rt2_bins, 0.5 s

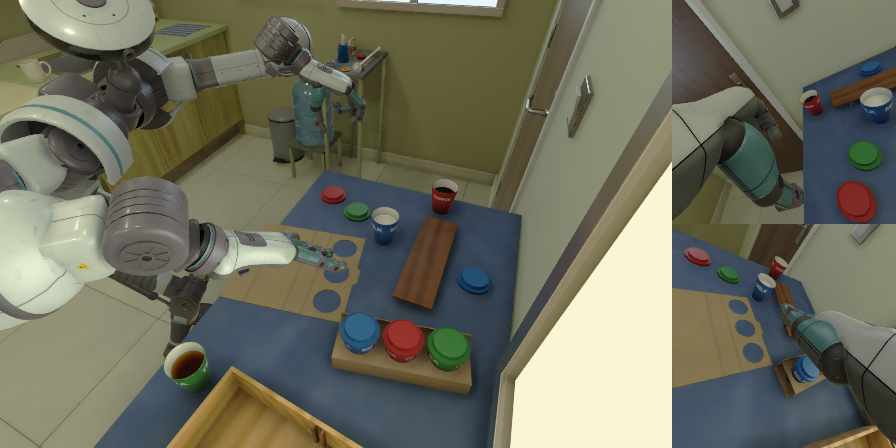R 598 -512 155, 2 -4 -100, 85 53 0, 30, tips 73 128 92, 37 174 124, 6 182 135. L 704 1 203, 16 -2 -99, -98 8 -17, 45, tips 21 -8 153, 24 -94 139, 9 -54 93. Camera 725 -859 631, -4 74 -67, 100 2 -3

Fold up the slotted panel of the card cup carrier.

0 106 120 97 123 129 198 191 128 128 128 128 128 128 128 128 128 71 57 98 126 108 118 202 129 118 120 129 131 126 128 128 128
